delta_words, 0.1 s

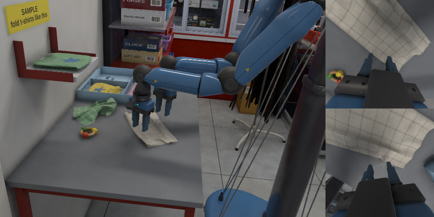R 39 577 1174, -4 100 1, -80 -4 60, 40. L -52 576 1025, -1 100 5, 80 4 -59, 40. Base. Camera 1443, 3 43 90, 100 -7 0

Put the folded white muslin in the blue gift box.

R right 3 down 1 near 13 cw 9 open 1 L left 6 down 1 away 12 cw 9 tipright 1 B500500500
